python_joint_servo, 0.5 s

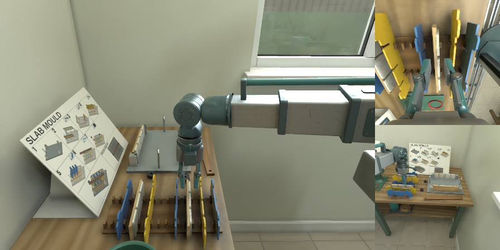R joints -75 84 104 85 0 -84 73, 220 622 102, 0 0 -100, 3 -100 0, 25. Torso joints 706. Base. Camera -334 623 567, 89 1 -45, 1 -100 1
arm.servo_j([-1.303, 1.468, 0.104, 0.085, 0.002, -1.470, 1.273])
arm.gripper.move(0.025)
torso.move(0.706)
base.move(0.000, 0.000, 0.000)

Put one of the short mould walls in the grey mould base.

arm.servo_j([-1.304, 1.424, 0.106, 0.087, 0.003, -1.426, 1.273])
